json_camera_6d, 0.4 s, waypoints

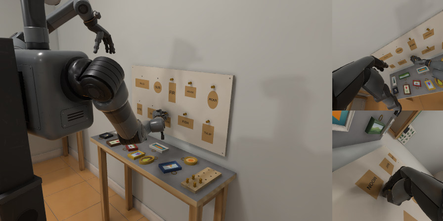R -2 27 1392, 63 -25 73, -77 -19 60, 0, tips 18 41 122, 24 50 123, 6 59 123, -14 43 56. L -317 -305 1131, -2 96 26, -48 22 -85, 96, tips 17 13 122, 29 -106 123, 6 -107 125, -18 -107 121. Base. Camera 596, 2 -96 -26
{"right": {"position": [-0.002, 0.027, 1.392], "rotation": [0.015, 0.950, 0.310, -0.774, -0.185, 0.605], "gripper": 0.000, "thumb": [0.018, 0.041, 0.122], "index": [0.024, 0.050, 0.123], "middle": [0.006, 0.059, 0.123], "ring": [-0.014, 0.043, 0.056]}, "left": {"position": [-0.317, -0.305, 1.131], "rotation": [0.879, 0.143, -0.454, -0.476, 0.224, -0.851], "gripper": 0.096, "thumb": [0.017, 0.013, 0.122], "index": [0.029, -0.106, 0.123], "middle": [0.006, -0.107, 0.125], "ring": [-0.018, -0.107, 0.121]}, "base": [0.000, 0.000, 0.000]}

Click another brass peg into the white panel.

{"right": {"position": [0.002, 0.027, 1.394], "rotation": [0.013, 0.951, 0.308, -0.772, -0.186, 0.608], "gripper": 0.000, "thumb": [0.018, 0.046, 0.120], "index": [0.024, 0.047, 0.121], "middle": [0.006, 0.056, 0.122], "ring": [-0.013, 0.043, 0.056]}, "left": {"position": [-0.313, -0.304, 1.135], "rotation": [0.879, 0.144, -0.454, -0.476, 0.220, -0.852], "gripper": 0.096, "thumb": [0.017, 0.013, 0.122], "index": [0.029, -0.106, 0.123], "middle": [0.006, -0.107, 0.125], "ring": [-0.018, -0.107, 0.121]}, "base": [0.000, 0.000, -0.001]}
